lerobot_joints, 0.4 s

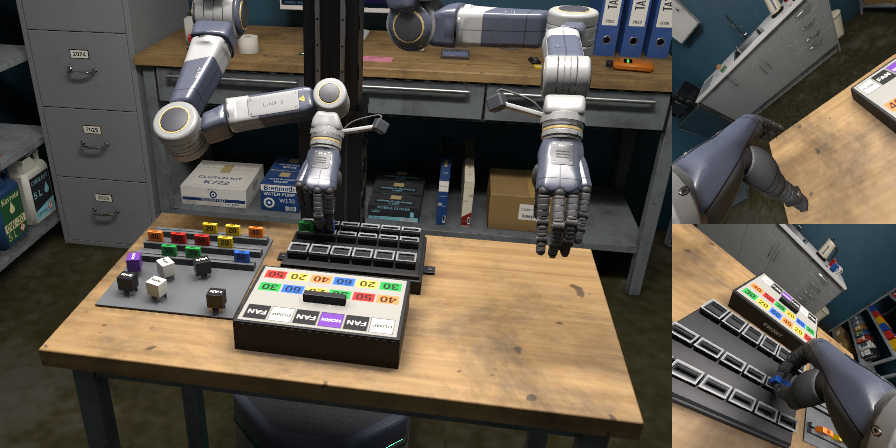R joints -2 53 -86 102 14 -104 92, 376 83 960, 3 1 -100, 100 -2 3, 3, tips 15 37 124, 22 55 125, 7 56 125, -10 43 56, -22 42 51. L joints 76 90 -91 79 88 -52 5, 548 455 1071, 0 -1 -100, -100 -1 0, 96, tips 15 12 123, 21 -106 124, 4 -106 125, -13 -107 122, -28 -104 102. Torso joints 664. Base. Camera 1526 317 1566, -87 -16 -46, -19 98 0
{"right_j1.pos": -2.4, "right_j2.pos": 52.6, "right_j3.pos": -86.1, "right_j4.pos": 101.5, "right_j5.pos": 14.4, "right_j6.pos": -103.9, "right_j7.pos": 92.4, "right_grip.pos": 3, "right_thumb_x.pos": 15.1, "right_thumb_y.pos": 37.1, "right_thumb_z.pos": 124.1, "right_index_x.pos": 22.4, "right_index_y.pos": 54.9, "right_index_z.pos": 125.3, "right_middle_x.pos": 6.5, "right_middle_y.pos": 55.7, "right_middle_z.pos": 124.7, "right_ring_x.pos": -10.4, "right_ring_y.pos": 42.8, "right_ring_z.pos": 55.9, "right_little_x.pos": -22.0, "right_little_y.pos": 41.9, "right_little_z.pos": 50.8, "left_j1.pos": 75.8, "left_j2.pos": 90.4, "left_j3.pos": -91.4, "left_j4.pos": 79.2, "left_j5.pos": 87.9, "left_j6.pos": -51.9, "left_j7.pos": 5.3, "left_grip.pos": 100, "left_thumb_x.pos": 15.1, "left_thumb_y.pos": 12.0, "left_thumb_z.pos": 123.1, "left_index_x.pos": 21.1, "left_index_y.pos": -105.7, "left_index_z.pos": 124.2, "left_middle_x.pos": 4.0, "left_middle_y.pos": -106.2, "left_middle_z.pos": 125.3, "left_ring_x.pos": -12.5, "left_ring_y.pos": -106.9, "left_ring_z.pos": 121.5, "left_little_x.pos": -28.1, "left_little_y.pos": -104.4, "left_little_z.pos": 102.2, "t1.pos": 663.8, "forward.pos": 0.0, "left.pos": 0.0, "turn_left.pos": 0.0}

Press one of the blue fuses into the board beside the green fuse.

{"right_j1.pos": -0.9, "right_j2.pos": 51.0, "right_j3.pos": -89.1, "right_j4.pos": 100.7, "right_j5.pos": 13.0, "right_j6.pos": -101.6, "right_j7.pos": 93.5, "right_grip.pos": 0, "right_thumb_x.pos": 26.1, "right_thumb_y.pos": 91.1, "right_thumb_z.pos": 82.1, "right_index_x.pos": 15.7, "right_index_y.pos": 22.9, "right_index_z.pos": 105.3, "right_middle_x.pos": 3.6, "right_middle_y.pos": 27.7, "right_middle_z.pos": 105.6, "right_ring_x.pos": -10.3, "right_ring_y.pos": 42.7, "right_ring_z.pos": 55.8, "right_little_x.pos": -21.1, "right_little_y.pos": 41.9, "right_little_z.pos": 51.7, "left_j1.pos": 75.6, "left_j2.pos": 90.5, "left_j3.pos": -91.3, "left_j4.pos": 78.9, "left_j5.pos": 88.0, "left_j6.pos": -52.1, "left_j7.pos": 5.2, "left_grip.pos": 100, "left_thumb_x.pos": 15.1, "left_thumb_y.pos": 12.0, "left_thumb_z.pos": 123.1, "left_index_x.pos": 21.1, "left_index_y.pos": -105.7, "left_index_z.pos": 124.2, "left_middle_x.pos": 4.0, "left_middle_y.pos": -106.2, "left_middle_z.pos": 125.3, "left_ring_x.pos": -12.5, "left_ring_y.pos": -106.9, "left_ring_z.pos": 121.5, "left_little_x.pos": -28.1, "left_little_y.pos": -104.4, "left_little_z.pos": 102.2, "t1.pos": 662.4, "forward.pos": 0.0, "left.pos": 0.0, "turn_left.pos": 0.0}
